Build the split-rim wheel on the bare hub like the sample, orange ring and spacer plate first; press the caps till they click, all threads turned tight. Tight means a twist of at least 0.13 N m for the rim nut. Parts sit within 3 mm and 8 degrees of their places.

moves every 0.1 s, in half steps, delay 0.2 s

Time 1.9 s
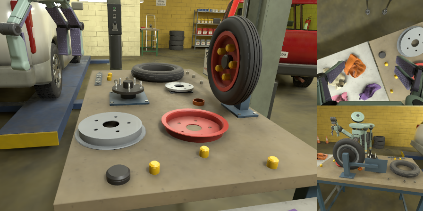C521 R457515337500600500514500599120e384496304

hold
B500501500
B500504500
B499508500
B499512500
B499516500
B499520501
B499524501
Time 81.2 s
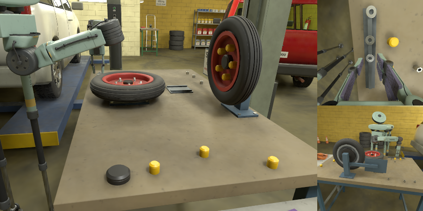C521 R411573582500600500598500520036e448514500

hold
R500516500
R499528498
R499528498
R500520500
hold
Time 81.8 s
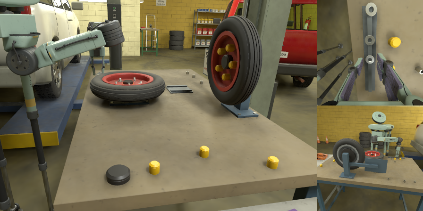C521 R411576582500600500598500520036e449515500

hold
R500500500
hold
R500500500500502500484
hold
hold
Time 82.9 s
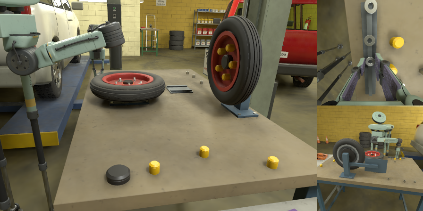C521 R411579582500600500598500519024e449516500

hold
hold
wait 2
R500474500
R500444500
R503418495
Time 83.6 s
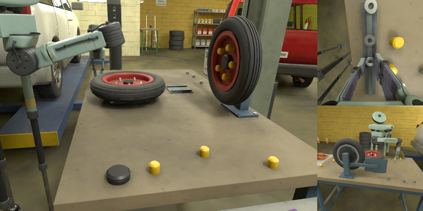C521 R411579582500600500598500519024e449516500

R508406485
R523420461500498500500
R537442436
R549466420e509506412
R553484411
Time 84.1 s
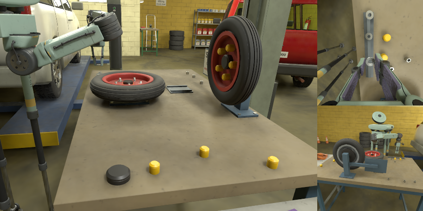C521 R414558578500600500598499519024e447507494

R554494409
R554494409
R554492409
R552492409
R554492409e472506404
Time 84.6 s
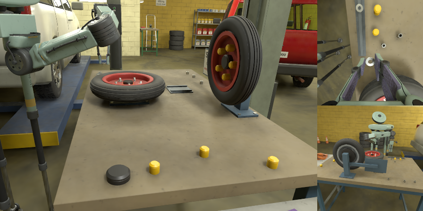C521 R428553554500600501598500519024e448511468

R553492411e462496407
R552492409e462506413
R553492411e455498419
R555492411e448490423
R554492409e448494429
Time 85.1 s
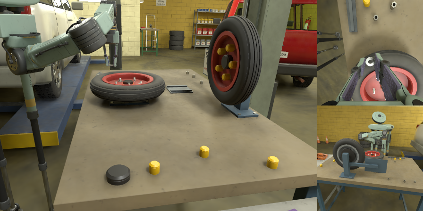C521 R442550529500600501598500520024e440514442

R554492409e443488437
R554492409e448492444
R555490411e456502454
R553496413500498500500e452490461
R548518419e457498464
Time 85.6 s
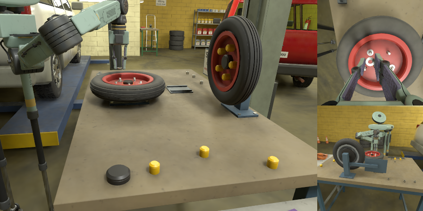C521 R458548502500600501598500520024e424513420

R539540431
R525550456
R510546483
R502528499
R501512502
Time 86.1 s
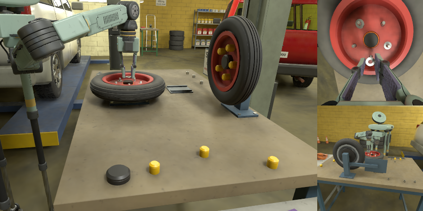C521 R468555485499600501598500520024e417516413

hold
hold
hold
R500504500498500501500
R501508502
R501512502
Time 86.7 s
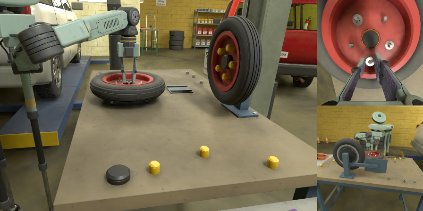C521 R469558485500600501598500520024e417517413

R500514500
R500516500
R500516500
R500514500
R500510500
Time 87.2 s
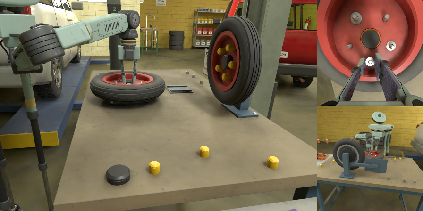C521 R469562485500600500598500520024e417519413

hold
hold
R500500500500500500510
R500500500500500500507
hold
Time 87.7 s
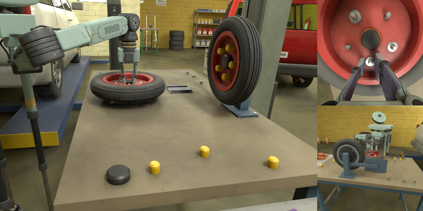C521 R469564485500600500598500520024e417520412

hold
hold
hold
R501474502500500500505
R496448509
R482436534
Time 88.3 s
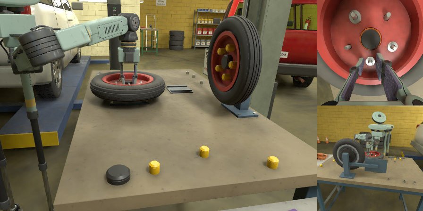C521 R469564485500600500598500520031e417520412

R468444558
R457466580
R452490590
R449500595
R448500593
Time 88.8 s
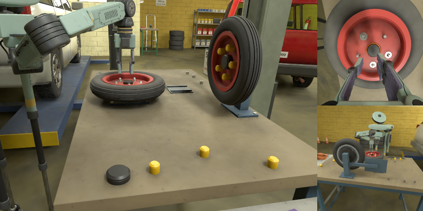C521 R463550496500600500598500520036e421511419

R448500593
R448502593e544490565
R450502592e553504573
R449502595e549500580
R450502592e548510586
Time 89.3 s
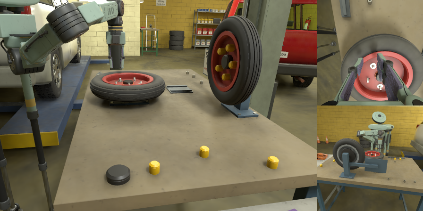C521 R447550525500600499598500520036e435504439

R450500592e543508590
R451500594502502499500e531494593
R451500594e532506601
R449502595e524508605
R450504592e511496601
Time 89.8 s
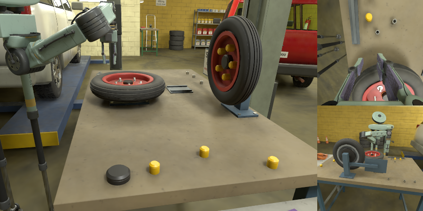C521 R435551548500600499598500520036e443504459

R448500593e500490601
R447498595e503512611
R450502592e498518608
R450506592e486508603
R453520587
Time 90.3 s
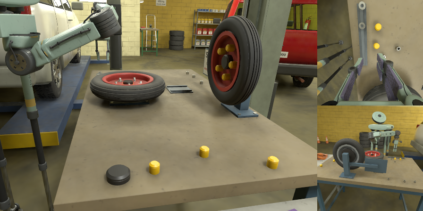C521 R420551574500600499598500520036e447505489

R460540575
R476570548
R489590522
R498582507
R502554499
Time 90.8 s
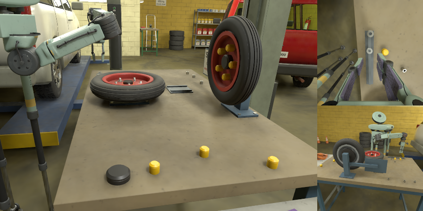C521 R409560595500600499598500520036e443509512

R501528498
R501512498
hold
R500500500
hold
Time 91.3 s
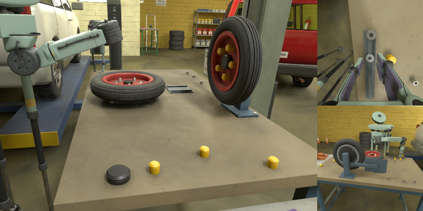C521 R409573595500600500598500520036e445515513

hold
R500512500
R499524498
R499526498
R500520500
R500512500
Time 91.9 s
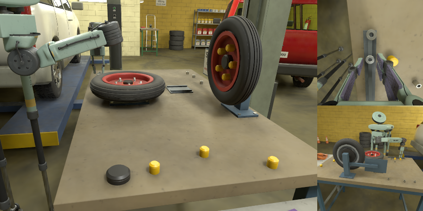C521 R408576595500600500598500520036e445516513

hold
hold
hold
R500500500498500501484
hold
hold
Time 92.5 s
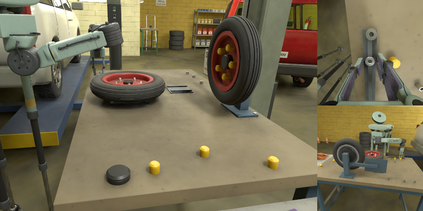C521 R409579595500600500598500520036e446517513

hold
R500500500501500502493
hold
hold
hold
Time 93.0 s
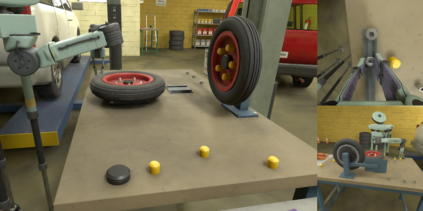C521 R409579595499600499598501520024e446517513

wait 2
R505474495
R512448484
R529442461
R544448440
R557458427500500500500
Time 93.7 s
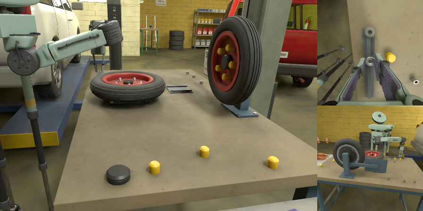C521 R410571593499600500598501520024e446515511

R562468421
R559474420
R561474419
R560474422
R561472419
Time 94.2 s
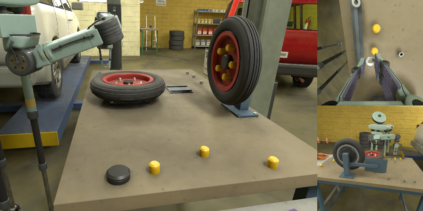C521 R426562572499600500598500519024e449511488

R559474420
R560474422
R564474421e488512426
R560474422
R561474419
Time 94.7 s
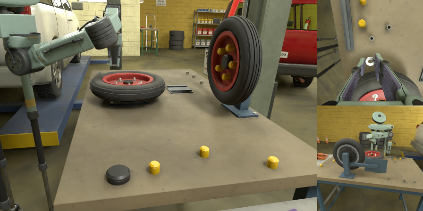C521 R442554550499600500598501520024e448512464

R560474422e468480434
R562474421e462472438
R561472419
R561476419499498498500
R560488422e471496454
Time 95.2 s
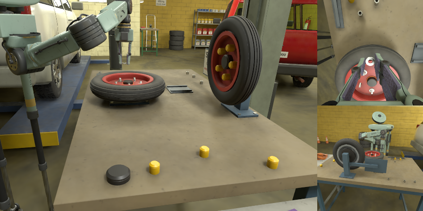C521 R459547528499600500598501520024e441511445

R546526440e473494460
R532560458e482512465
R517566479e496528478
R505550495500500500500
R498528501
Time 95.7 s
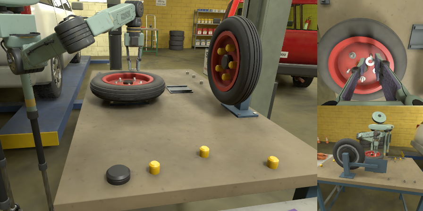C521 R471553512500600500598500520024e434512433

R500512500
hold
hold
hold
R499504502
R499510502
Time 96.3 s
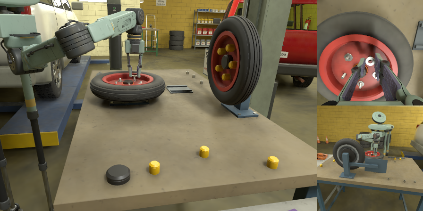C521 R472558512500600500598500520024e435516431

R500514500
R500516500
R500518500
R500516500
R500512500
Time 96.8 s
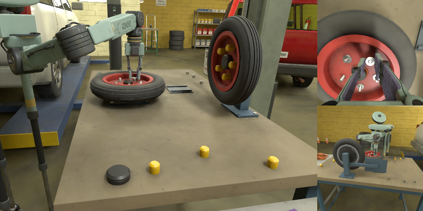C521 R472561512500600500598500520024e435517431

R500508500
R500504500
R500502500
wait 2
R500502500500500500510
R500502500500500500507
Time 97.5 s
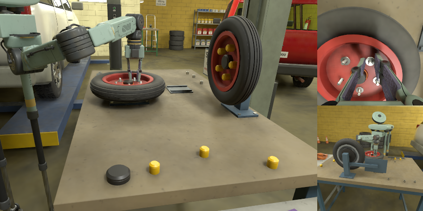C521 R472564512500600500598500520024e435519431

hold
hold
hold
hold
R500474500500500500505
R500444500
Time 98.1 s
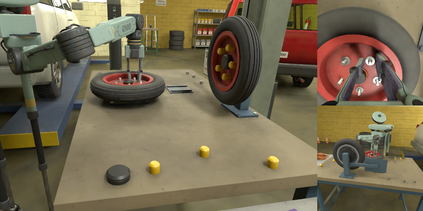C521 R472564512500600500598500520031e435519431

R497416505
R492408515
R474432542
R454468568
R444500585
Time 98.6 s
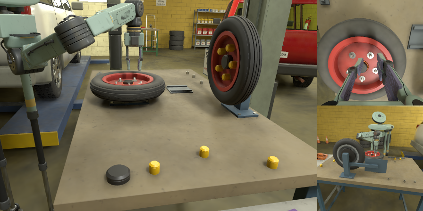C521 R471548513500600500598500520036e434511434

R443518588
R442526586
R443528588
R442528590
R443528588e531512577
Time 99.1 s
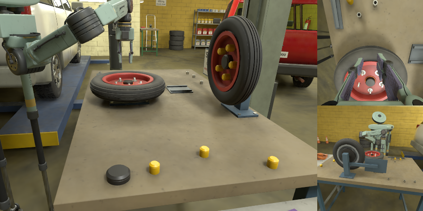C521 R455548537500600499598500520036e441504452

R442526586e535526582
R443528588501502502500e525518586
R443528588e513504588
R442526586
R442526586
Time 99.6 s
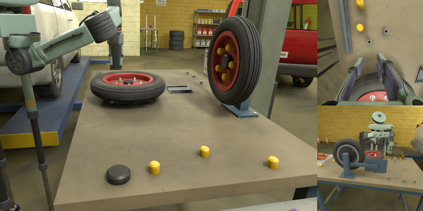C521 R441555559500600499598500520036e447507470

R443526588502500499500
R443526588e503532596
R443526588e498540600
R445528587e486526595
R445526587
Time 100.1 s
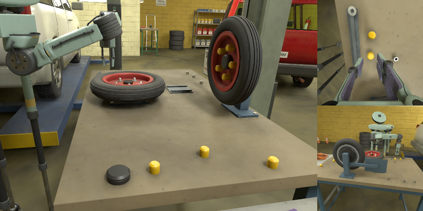C521 R425562583500600499598500520036e448509496

R442524586
R446528583
R461526562
R476522540
R489514520
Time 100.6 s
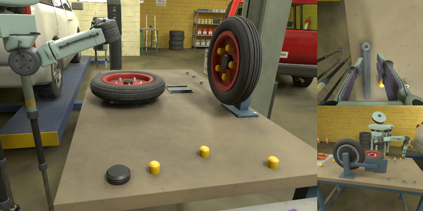C521 R409570607500600499598500520036e440515523

R498506507
hold
hold
hold
R499514498
R499526498
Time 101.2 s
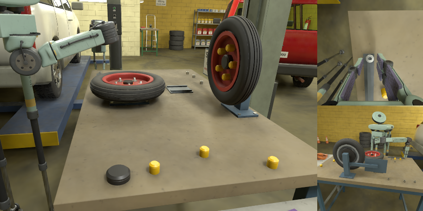C521 R406573612500600500598500520036e438516528

R499528498
R500520500
R500510500
hold
hold
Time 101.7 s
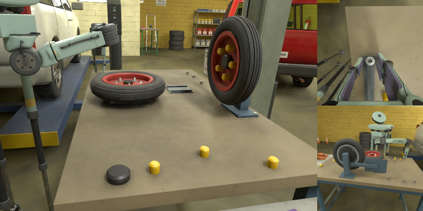C521 R406578612500600500598500520036e439519528

R500500500500500500484
hold
hold
hold
hold
hold
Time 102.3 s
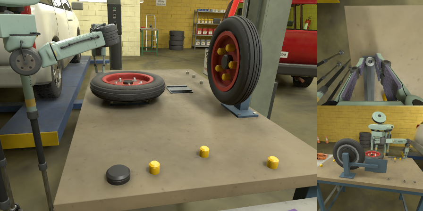C521 R406579612500600500598500520025e439519528

R500500500500500500493
R500500500500500500504
hold
hold
hold
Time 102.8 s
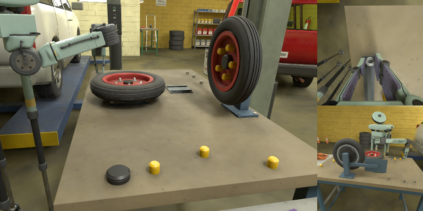C521 R406579612500600500598500520024e439519528

hold
R504474493
R509450481
R519442454
R526452429500500500500
R534464412
R537474405
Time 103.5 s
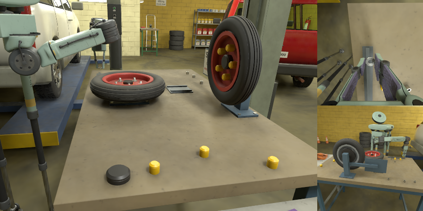C521 R409569605500600500598500520024e440514523

R537478405
R538478403
R538478403
R538478403
R538478403e506508401
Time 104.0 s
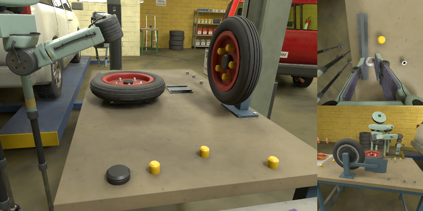C521 R419562580500600501598500519024e448510497

R537480405
R538480405
R538478405
R538478403
R538478403
